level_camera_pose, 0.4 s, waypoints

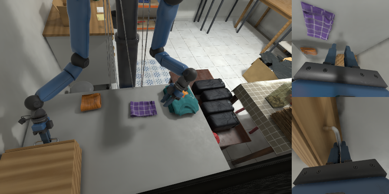R -448 817 262, 13 82 -56, -18 58 80, 10. L 187 721 487, -48 82 -31, 35 -15 -92, 27. Base. Camera 900, 8 81 59, 99 -10 0
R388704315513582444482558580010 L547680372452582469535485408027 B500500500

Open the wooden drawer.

R381704348513582444483558580008
